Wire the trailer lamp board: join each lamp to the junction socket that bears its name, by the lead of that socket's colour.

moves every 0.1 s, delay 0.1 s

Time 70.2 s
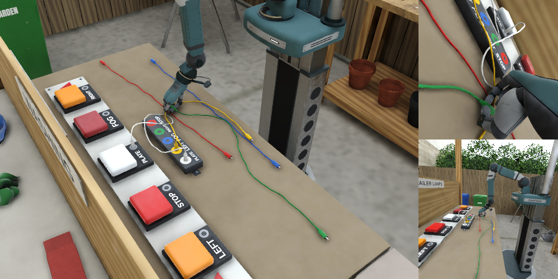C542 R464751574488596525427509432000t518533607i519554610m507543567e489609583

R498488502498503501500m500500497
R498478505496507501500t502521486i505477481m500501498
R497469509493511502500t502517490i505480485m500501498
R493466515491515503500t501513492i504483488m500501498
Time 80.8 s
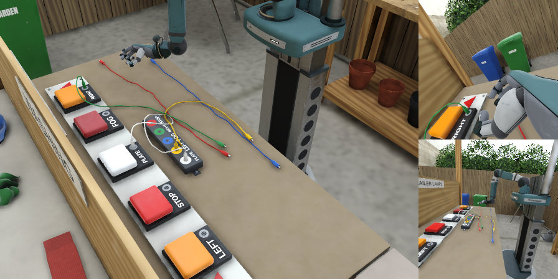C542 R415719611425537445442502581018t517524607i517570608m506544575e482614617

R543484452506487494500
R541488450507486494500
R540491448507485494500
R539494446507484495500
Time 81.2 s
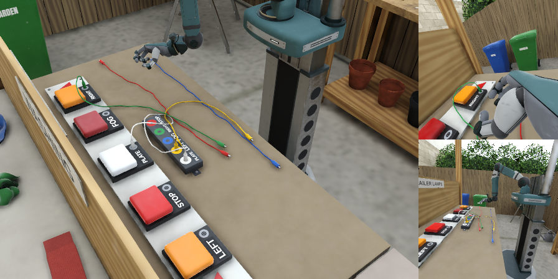C542 R434712593439549438429500570018t517524607i517570608m506544575e488601606

R539497446507483495500
R540500446507482495500
R541502448507482495500
R544505450507481496500
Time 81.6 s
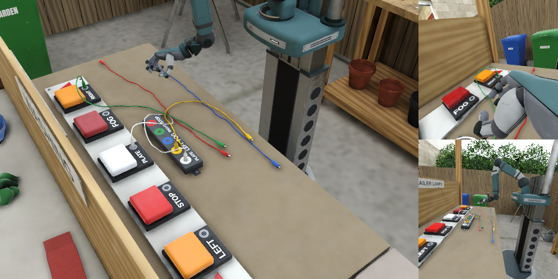C542 R452711571459560431414500551018t517524607i517570608m506544575e494594593

R546507453507481497500
R547511454507480497500
R547514455508480497500
R548518458507480497500
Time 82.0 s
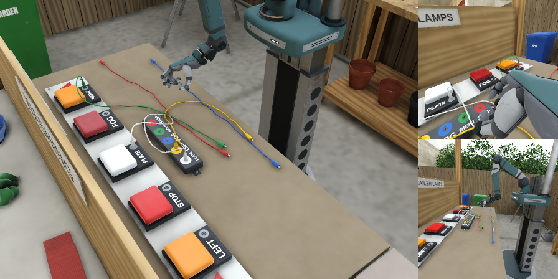C542 R472714553481569430404500526018t517524607i517570608m506544575e501593579

R550521462507480498500
R551527470507481498500
R550532478507482499500
R539536481507484499500
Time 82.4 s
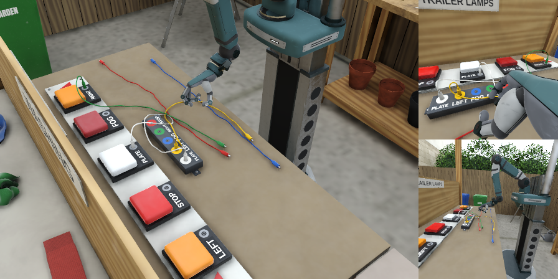C542 R493724539502577436400501498018t517524607i517570608m506544575e507599563

R526536482506487499500
R515531486505491499500
R508525490504494499500
R504518494
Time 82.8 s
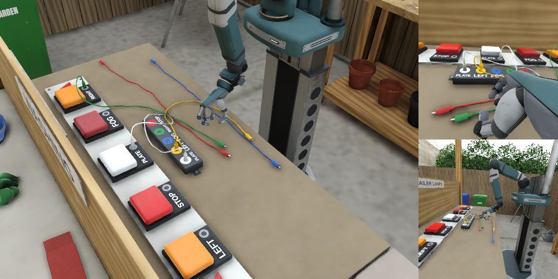C542 R506739532514582445402503480018t517524607i517570608m506544575e511612552

R502511496501498500500
R501505498
hold
hold
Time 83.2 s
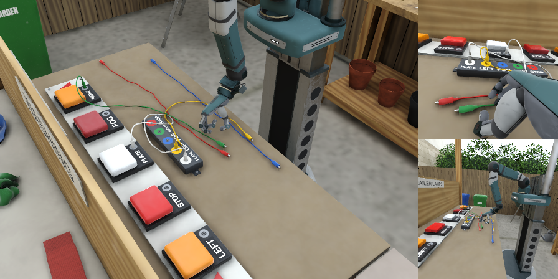C542 R507744531516584448403504477018t517524607i517570608m506544575e511616549

R502500494500498500500
R505502487500496500500
R506505483500495500500
R506508482501495500500
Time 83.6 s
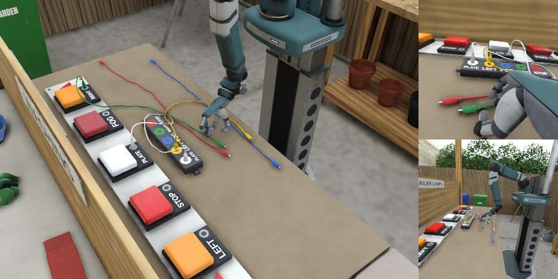C542 R508745528517584448404504474018t517524607i517570608m506544575e513616548

R505510486500496500500
R504512492
R501510497
R500507499
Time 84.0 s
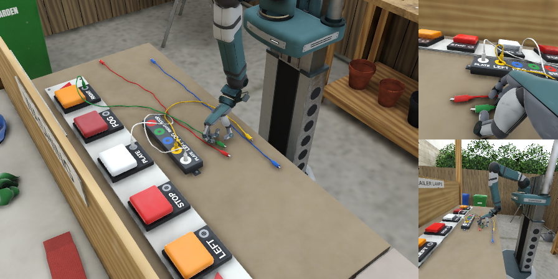C542 R511749522520584449405504469018t517524607i517570608m506544575e515620545

R500504500
hold
hold
hold
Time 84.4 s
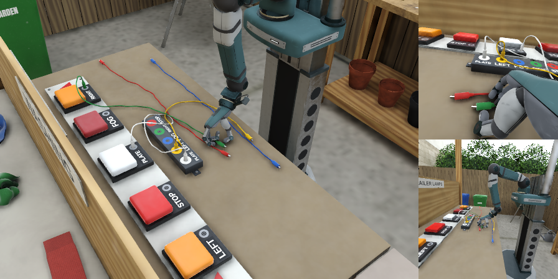C542 R511751522520584449405504469018t517524607i517570608m506544575e515622544

hold
hold
R501500500
hold
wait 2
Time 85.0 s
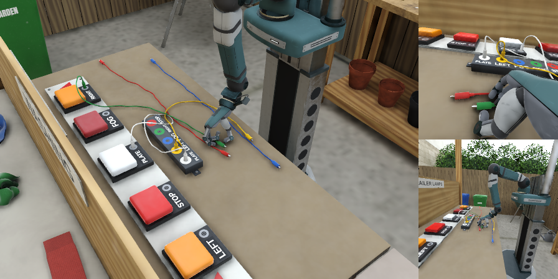C542 R511751522520584449405504469018t517524607i517570608m506544575e515622544

Rt500504500i501495500
hold
Ri501495500
Rt500502500i500495500
Rt500502500i500495500
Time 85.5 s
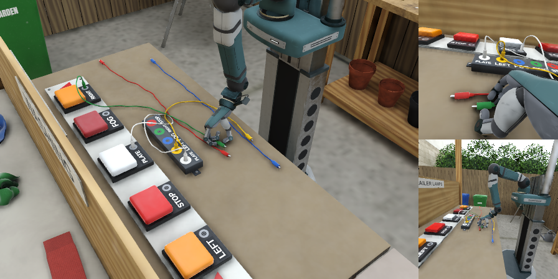C542 R511751522520584449405504469012t517527607i518565608m506544575e515622544

Rt500502500i500495500
Rt501503500i501495500
Rt501504500i501495500
Rt500504500i500495500
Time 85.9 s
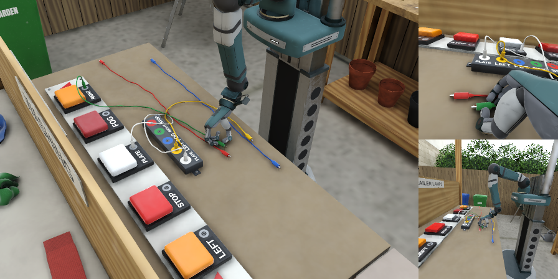C542 R511751522520584449405504469006t517530607i518560608m506544575e515622544

Rt500504500i501495500
Rt500507496i501493496m500500498
Rt501514492i503486491m500500497
Rt502521487i504481486m500500497
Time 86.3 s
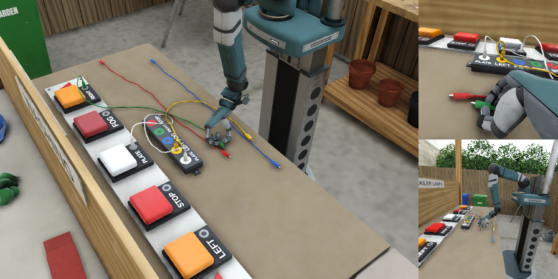C542 R511751522520584449405504469002t518533607i519556609m506544574e515622544

Rt502519489i504482488m500500497
Rt501515492i503485491m500500497
Rt500511494i502488493m500500497
Rm500500497
